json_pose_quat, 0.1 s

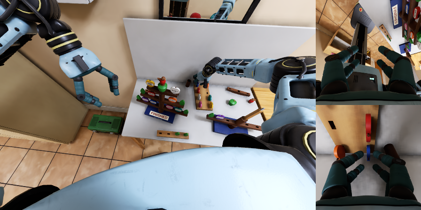R 568 -441 69, 33 -10 -94, 31 95 0, 19, tips 19 -18 131, 19 18 131, -19 18 131, -19 -18 131. L 343 97 390, -37 -20 -91, 48 -88 0, 43, tips 19 29 131, 19 -30 131, -19 -30 131, -19 29 131. Base. Head -14 60. Camera 119 -17 661, 48 -12 -87, -24 -97 0
{"right": {"position": [0.568, -0.441, 0.069], "rotation": [0.172, 0.154, 0.973, -0.026], "gripper": 0.019, "thumb": [0.019, -0.018, 0.131], "index": [0.019, 0.018, 0.131], "middle": [-0.019, 0.018, 0.131], "ring": [-0.019, -0.018, 0.131]}, "left": {"position": [0.343, 0.097, 0.390], "rotation": [0.053, 0.945, 0.244, -0.211], "gripper": 0.043, "thumb": [0.019, 0.029, 0.131], "index": [0.019, -0.030, 0.131], "middle": [-0.019, -0.030, 0.131], "ring": [-0.019, 0.029, 0.131]}, "base": [0.000, 0.000, 0.000], "head": [-0.243, 1.049]}

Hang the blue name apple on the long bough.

{"right": {"position": [0.567, -0.441, 0.052], "gripper": 0.020, "middle": [-0.019, 0.017, 0.131], "ring": [-0.019, -0.017, 0.131]}, "left": {"middle": [-0.019, -0.029, 0.131]}}
